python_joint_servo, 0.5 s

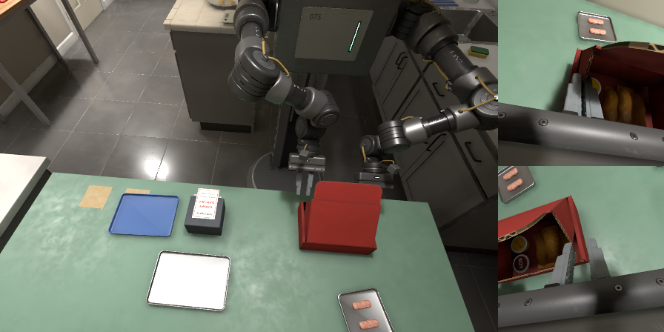R joints 95 0 -120 108 -74 -44 25, 555 -53 146, 66 0 -75, -5 -100 -5, 20. L joints 83 25 -120 112 -45 -74 -16, 592 173 120, 84 1 -54, 4 -100 3, 3. Torso joints 853. Base. Camera 984 -211 866, -58 -3 -81, -7 100 2
right.servo_j([1.651, 0.008, -2.089, 1.881, -1.294, -0.770, 0.440])
right.gripper.move(0.020)
left.servo_j([1.449, 0.433, -2.094, 1.946, -0.781, -1.292, -0.285])
left.gripper.move(0.003)
torso.move(0.853)
base.move(0.000, 0.000, 0.000)

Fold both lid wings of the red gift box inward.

right.servo_j([1.561, 0.539, -1.920, 1.975, -0.683, -0.484, -0.082])
right.gripper.move(0.026)
left.servo_j([1.457, 0.430, -2.114, 1.947, -0.761, -1.290, -0.281])
left.gripper.move(0.005)
torso.move(0.854)
